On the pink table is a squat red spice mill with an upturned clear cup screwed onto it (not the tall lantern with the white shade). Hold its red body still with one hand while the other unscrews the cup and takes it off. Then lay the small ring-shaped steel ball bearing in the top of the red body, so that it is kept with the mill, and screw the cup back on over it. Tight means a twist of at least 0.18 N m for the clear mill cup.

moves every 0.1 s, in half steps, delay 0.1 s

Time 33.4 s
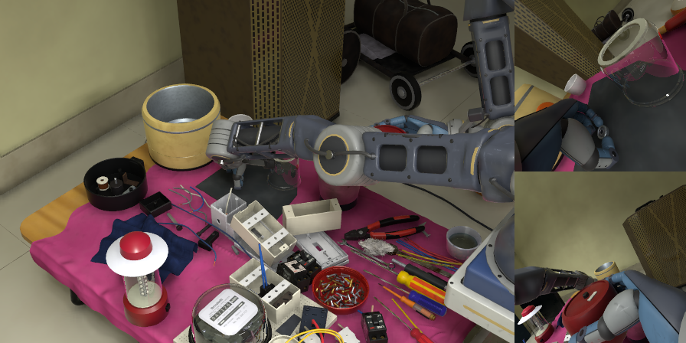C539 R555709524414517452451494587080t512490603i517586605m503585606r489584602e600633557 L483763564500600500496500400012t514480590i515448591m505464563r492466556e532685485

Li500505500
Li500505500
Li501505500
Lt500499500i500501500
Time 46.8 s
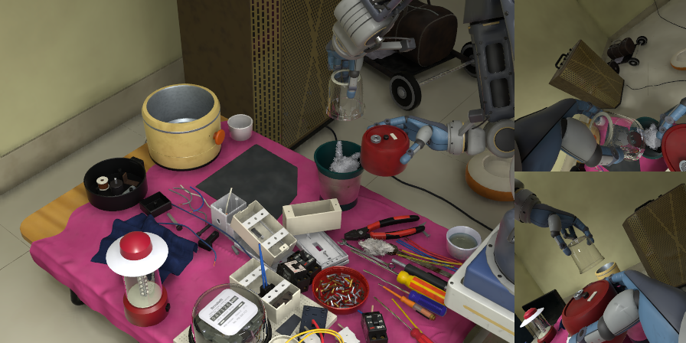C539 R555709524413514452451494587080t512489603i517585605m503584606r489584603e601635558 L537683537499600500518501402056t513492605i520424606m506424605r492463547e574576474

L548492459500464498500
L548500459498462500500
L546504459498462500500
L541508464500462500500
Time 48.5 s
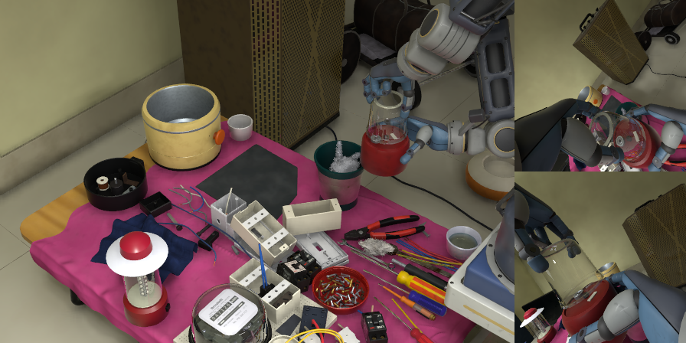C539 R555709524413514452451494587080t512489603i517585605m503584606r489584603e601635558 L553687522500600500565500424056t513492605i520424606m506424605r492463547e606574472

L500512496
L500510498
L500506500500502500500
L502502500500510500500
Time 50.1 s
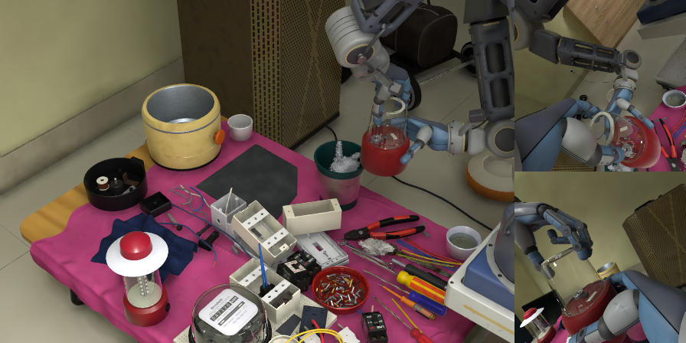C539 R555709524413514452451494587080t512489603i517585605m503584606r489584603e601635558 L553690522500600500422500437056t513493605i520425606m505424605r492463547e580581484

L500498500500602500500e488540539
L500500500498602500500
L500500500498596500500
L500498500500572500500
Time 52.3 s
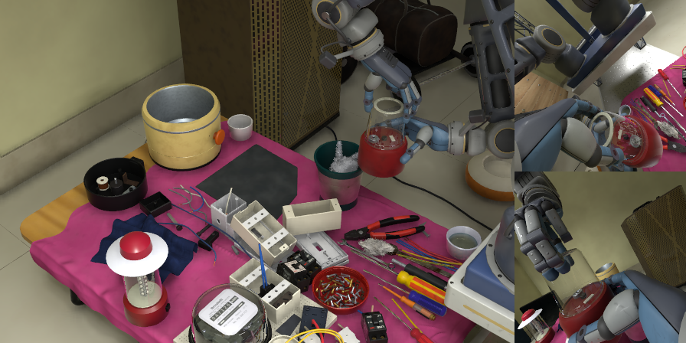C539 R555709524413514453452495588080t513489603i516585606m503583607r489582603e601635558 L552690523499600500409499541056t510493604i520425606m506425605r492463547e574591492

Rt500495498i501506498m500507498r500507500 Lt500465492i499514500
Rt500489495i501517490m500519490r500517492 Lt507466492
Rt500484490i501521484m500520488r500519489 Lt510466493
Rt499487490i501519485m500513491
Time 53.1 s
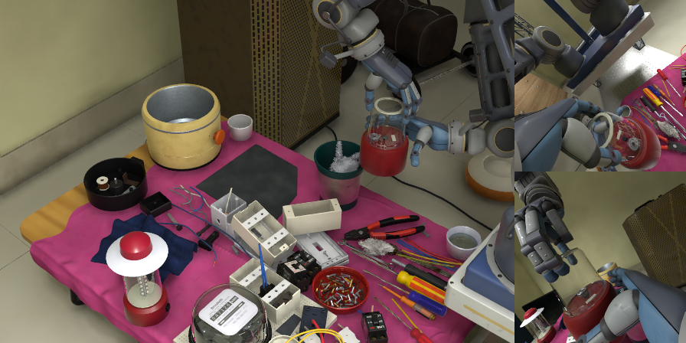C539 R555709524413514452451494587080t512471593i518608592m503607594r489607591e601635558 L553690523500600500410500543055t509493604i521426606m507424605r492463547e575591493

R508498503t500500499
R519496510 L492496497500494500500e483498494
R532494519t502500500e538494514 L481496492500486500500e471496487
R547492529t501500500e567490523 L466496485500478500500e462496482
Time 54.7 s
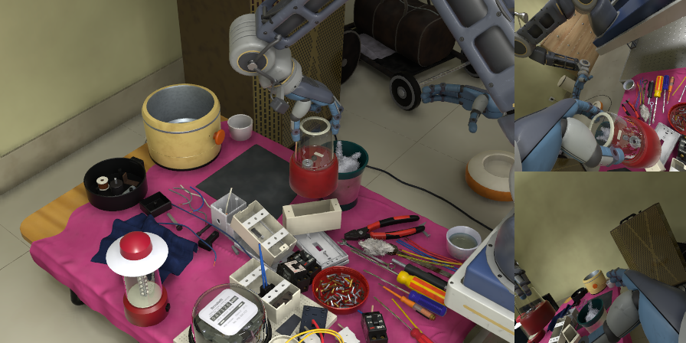C539 R585705543413514452451494587080t513472592i518607593m503607594r489608590e627627563 L517690509500600500408500462056t513493605i519425606m505425605r492463547e552592482

L443498478500460500500
L443498476500462500500
L443496476500462500500
L443496478500462500500
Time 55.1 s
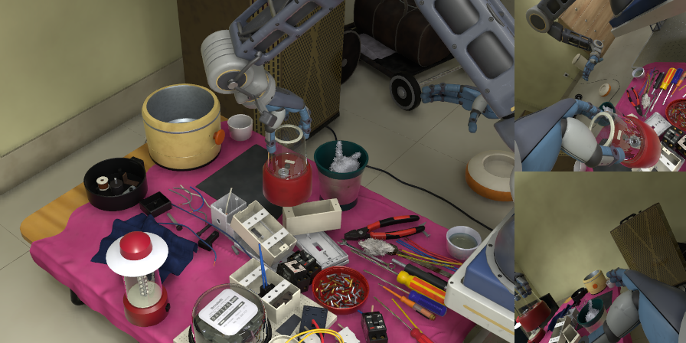C539 R585705543413514452451494587080t513472592i518607593m503607594r489608590e627626563 L505691504500600500422500437056t513493605i519425606m505425605r492463547e545593478

L443496478500462502500e479510490
L443498476500462502500
L443496478500460500500
L443496478502460500500
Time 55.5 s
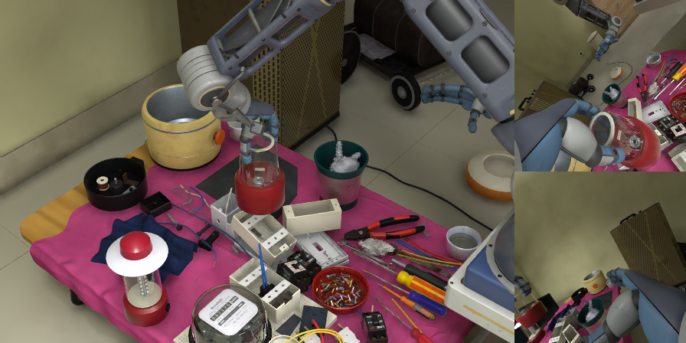C539 R585705543413514452451494587080t513472592i518607593m503607594r489608590e627627563 L492691499500600500443500418056t514493605i519425606m505425605r492463547e540595475

L445498477502462502500
L447504477500462502500
L454512481500462500500
L460520482500462500500t501464491i499516499e484518502
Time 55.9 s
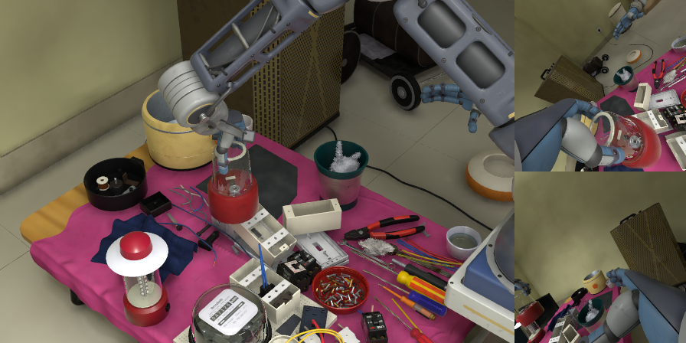C539 R585705543413514452451494587080t513472592i518607593m503607594r489608590e627627563 L481692495500600500469500405056t514493605i519425606m505425605r492463547e536597472

L466528483500460500500
L475540486500460500500
L479548488500462500500
L481552488500462502500
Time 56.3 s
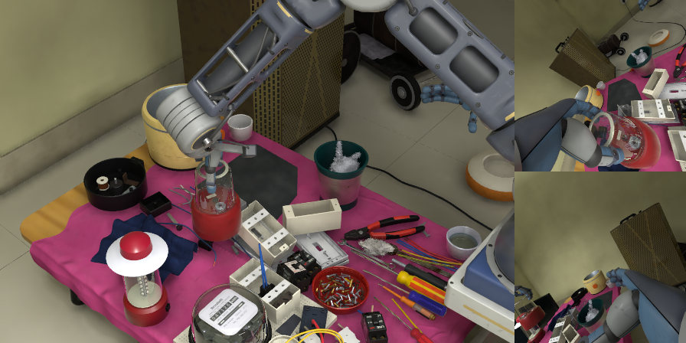C539 R585705543413514452451494587080t513472592i518607593m503607594r489608590e627627563 L474700492500600500498500400056t513493605i520425606m505425605r492463547e532601472

L483554488500462502500
L485552489500464500500
L483550490500468500500
L479550488500482502500e479540506
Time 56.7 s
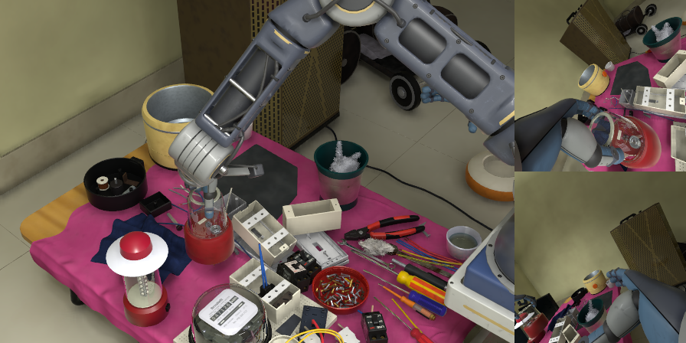C539 R585705543413514452451494587080t513472592i518607593m503607594r489608590e627627563 L470712489500600500525500403056t513493605i520425606m505425605r492463547e529606472

L476554484500494502500e470552503
L474556483
L476552484
L483540488
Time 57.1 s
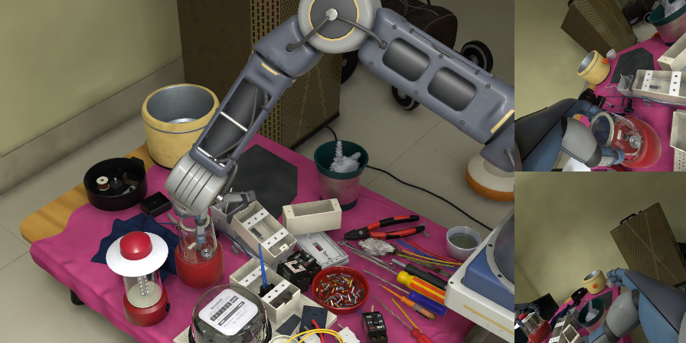C539 R585705543413514452451494587080t513472592i518607593m503607594r489608590e627626563 L465724486500600500531500405056t513493605i520425606m505425605r492463547e523616473

L489528493
L494522497
L496520498t501472495i499512500m501515497
L498510498t500490499i499504500m500505499
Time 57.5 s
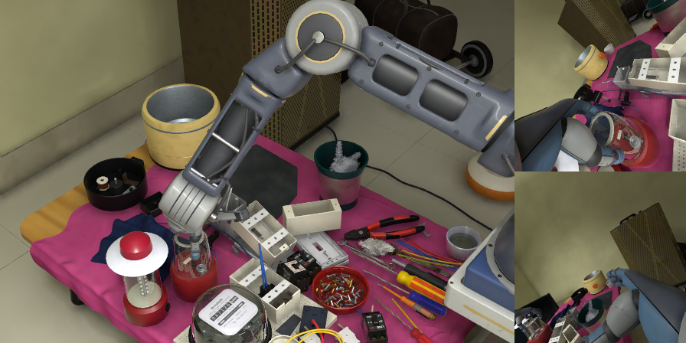C539 R585705543413514452451494587080t513472592i518607593m503607594r489608590e627626563 L462732485500600500530500405056t513493605i520425606m505425605r492463547e519623471

L500500498t500501500i500499500m500499500
Lt500503500i500497500m499497500
Lt500505499i500495500m500495500
Lt500518498i500490499m500486500r500501504
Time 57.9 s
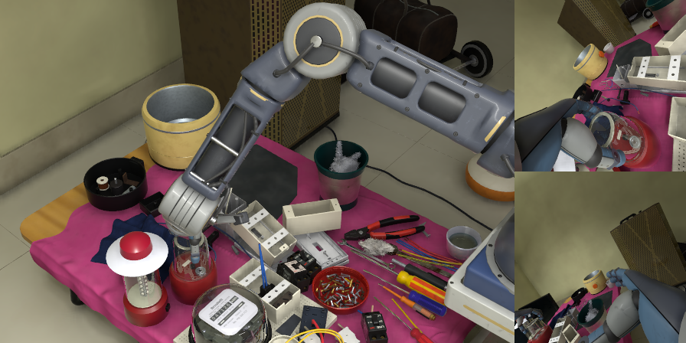C539 R585705543413514452451494587080t513472592i518607593m503607594r489608590e627627563 L462732485499600500530500405061t513496604i520423606m505422605r492463547e518624471

Lt500514499m500488500
Lt500508500i500493499m500496501r500501504
Lt500499500i500499500r500501504
Lr500501504
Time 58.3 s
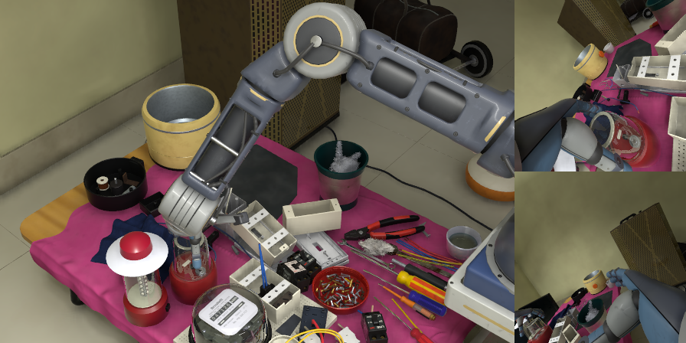C539 R585705543413514452451494587080t513472592i518607593m503607594r489608590e627627563 L462732485499600500530500405081t512510603i520412605m505412605r492465551e518624471

Lt500498501m501501500r500501504
hold
hold
L502478500t500501500i500499500m500499500
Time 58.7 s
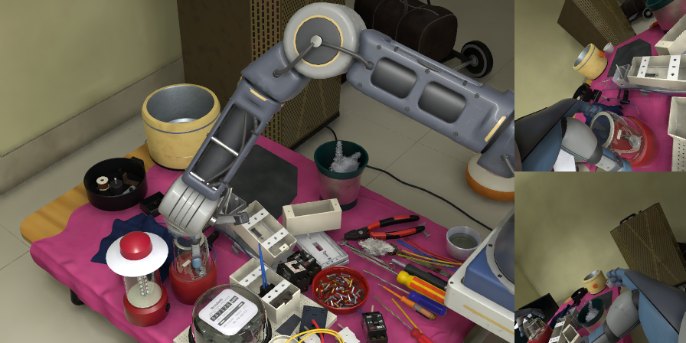C539 R585705543413514452451494587080t513472592i518607593m503607594r489608590e627627563 L462732485499600500530500405081t513508604i520414605m505414606r492466555e518624471

L504458502t500502500i500498500m500498500
L510444503
L521444504m500498500
L543444508t500501500
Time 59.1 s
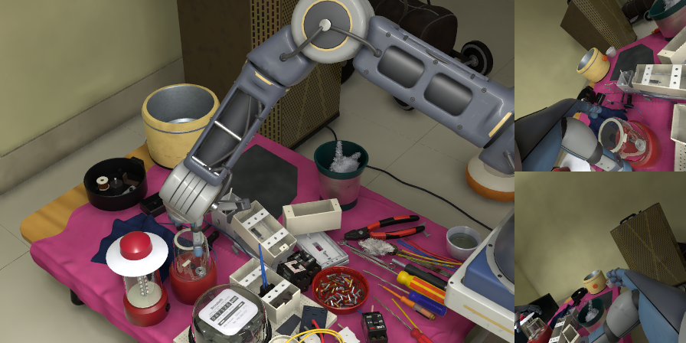C539 R585705543413514452451494587080t513472592i518607593m503607594r489608590e627627563 L464724485499600500530500405081t513509604i520412605m506412606r492466555e521618471

L563448510t500501500i500499500e546440515
L580452512
L586454513500500498500
L584454512
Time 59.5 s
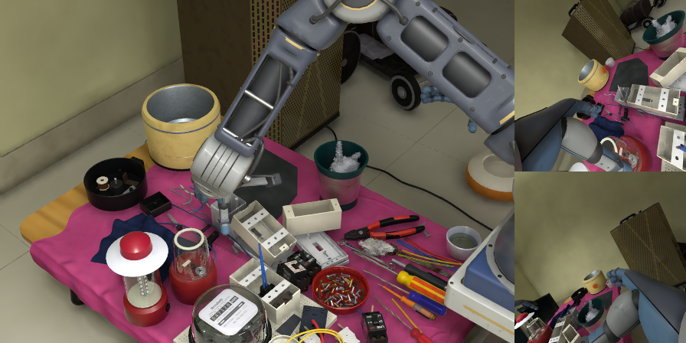C539 R585705543413514452451494587080t513472592i518607593m503607594r489608590e627627563 L478714487499600500531500405081t513510603i520411604m506411606r492466555e530605473

L575458510
L559468508
L541478506
L520488502
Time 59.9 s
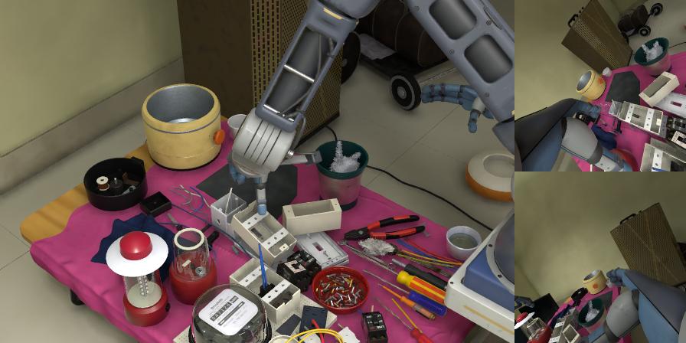C539 R585705543413514452451494587080t513472592i518607593m503607594r489608590e627627563 L492706489500600500530500405081t513510603i520411604m506411606r492466555e541593473

L508494501
hold
L500498500
hold
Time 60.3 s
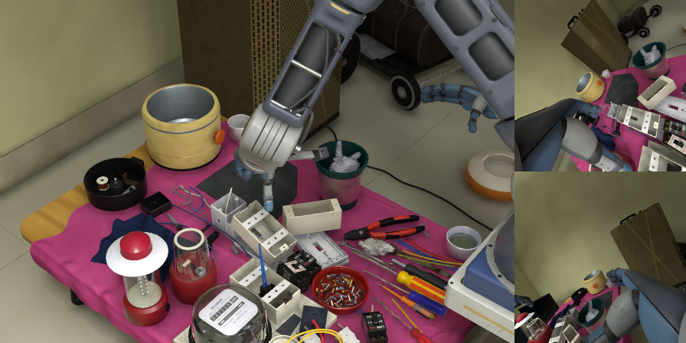C539 R585705543413514452451494587080t513472592i518607593m503607594r489608590e627627563 L494705490500600500530500405081t513510603i520411604m506411606r492466555e543591473

hold
hold
hold
hold
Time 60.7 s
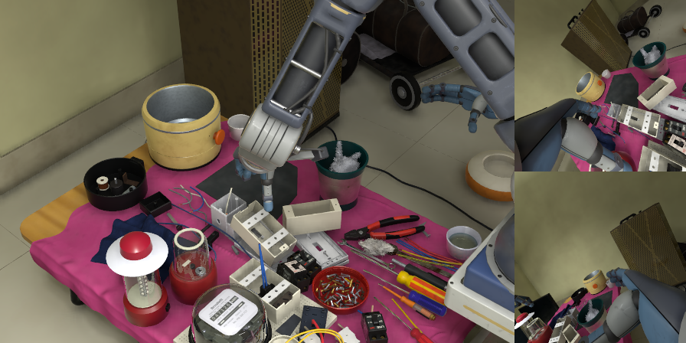C539 R585705543413514452451494587080t513472592i518607593m503607594r489608590e627627563 L494705490500600500530500405081t513510603i520411604m506411606r492466555e543591473

hold
hold
hold
hold
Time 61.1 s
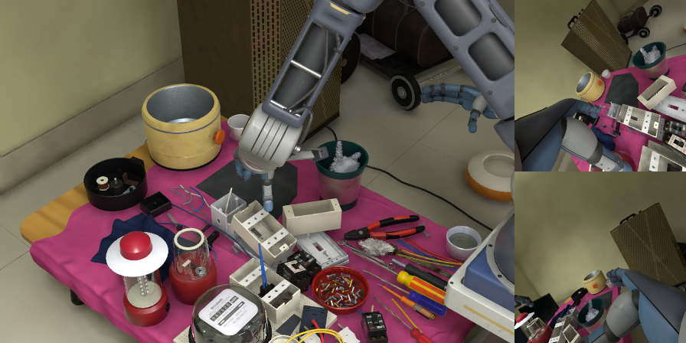C539 R585705543413514452451494587080t513472592i518607593m503607594r489608590e627627563 L494705490500600500530500405081t513510603i520411604m506411606r492466555e543591473

done
